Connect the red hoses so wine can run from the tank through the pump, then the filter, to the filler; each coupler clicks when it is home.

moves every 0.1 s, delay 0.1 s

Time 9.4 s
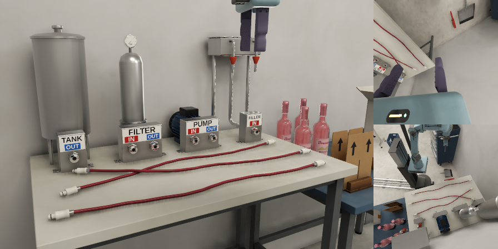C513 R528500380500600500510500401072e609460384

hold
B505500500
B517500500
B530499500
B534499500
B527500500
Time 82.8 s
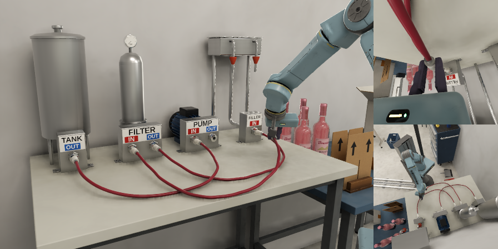C513 R570576525501591542400500502017e609482452

R458496514501482500500
R458496516500482500500
R459497518500483500500
R461498521500484501500
R465499521500486501500
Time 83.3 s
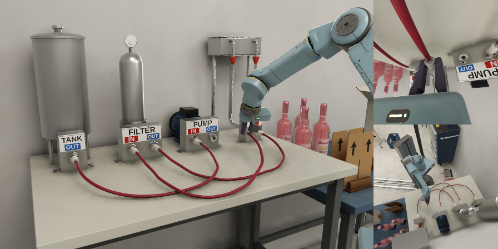C513 R547574534487591540405501468017e605494463

R474500517500490500500
R483500512500494500500
R491499507
R497500503500499500500
hold
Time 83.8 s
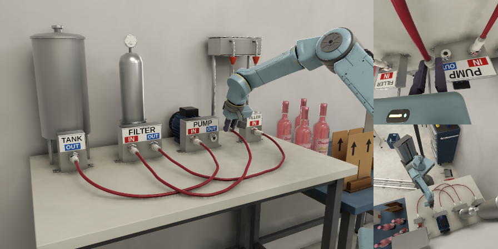C513 R537574542481591538411500455017e601501468

R500500500
hold
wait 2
R498504499
R495509498501500500500
R492512498
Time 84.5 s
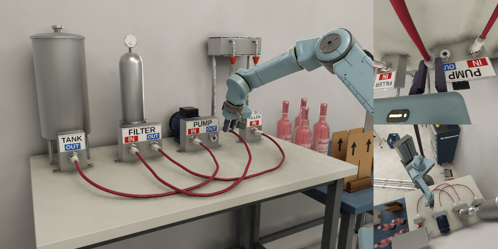C513 R535576541481590538411500455017e600502468

R491512497
R491512497501499501500e497506504
R491513497
R493512498
R493510497
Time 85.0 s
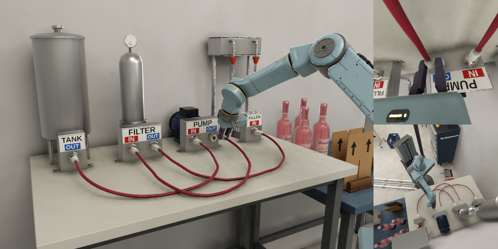C513 R531583540480590539411500454017e597505469

R495507498
R496504500501500500500
R497502503
R497501504
R497500506
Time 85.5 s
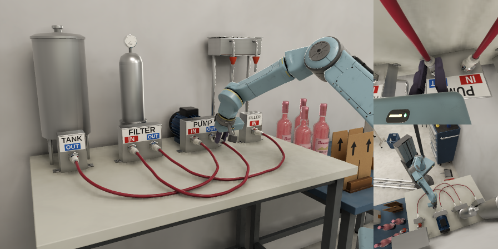C513 R529585541480589540411501454017e594507470

R496500507
R496499509501500501500
R495499511502499501500
R494496513503498500500
R493495516505497501500
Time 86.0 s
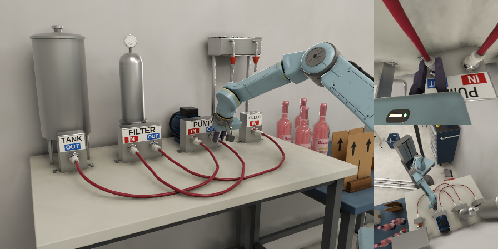C513 R527585545480589540411501454017e592511472

R492494517506497501500
R492494517506497502500
hold
hold
R496497509502499502500
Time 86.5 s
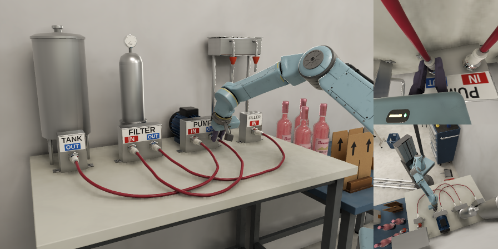C513 R526585546480589541412502453017e591512472

R499499503500501501500
R500500499499502501500
R501501497498502500500
R502501496
R502501496498501500500
hold
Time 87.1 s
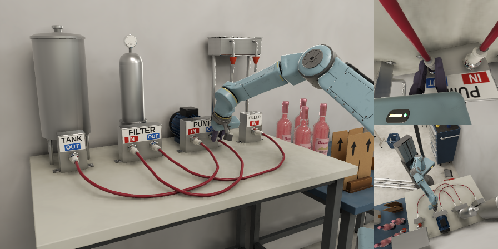C513 R526585546480589540411500455017e592512472

hold
R502502496498501499519
hold
hold
hold
hold
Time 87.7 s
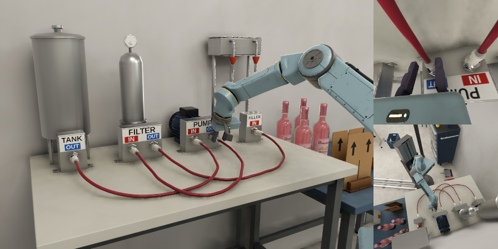C513 R526585545481590539410500456036e592512472

hold
R501495498
R501487495
R503478489
R507471483e514475488
R511465477
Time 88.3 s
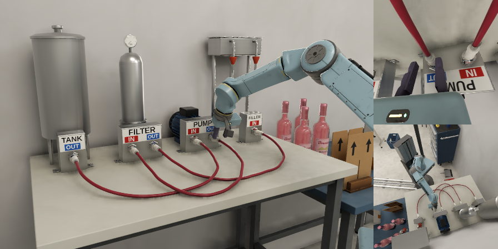C513 R527578541481590539410500456036e595504468

R514462474
R513463473
R513466475
R510473479
R508481485
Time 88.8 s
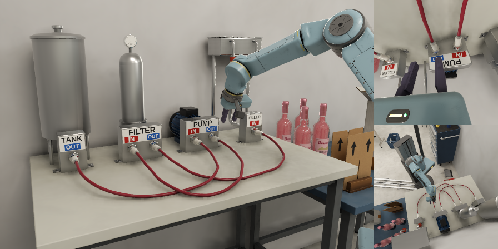C513 R534559528481590539410500456036e603487456

R504489491
hold
hold
hold
hold
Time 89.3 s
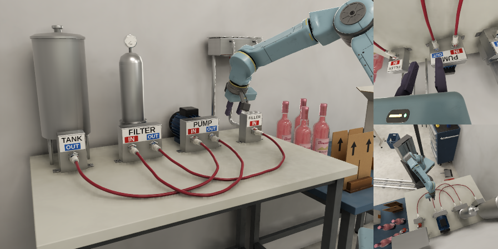C513 R536555524481590539410500456036e604484454

hold
hold
hold
hold
hold
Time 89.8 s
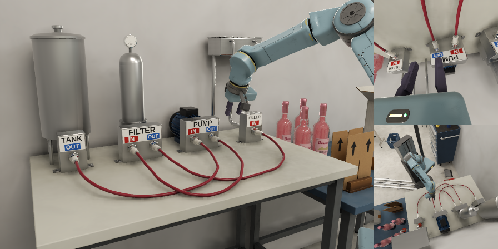C513 R536555524481590539410500456036e604485454

hold
hold
hold
hold
hold
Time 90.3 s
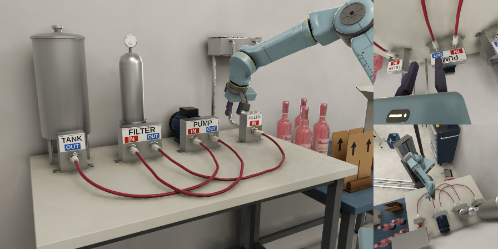C513 R536555524481590539410500456036e604485454

done
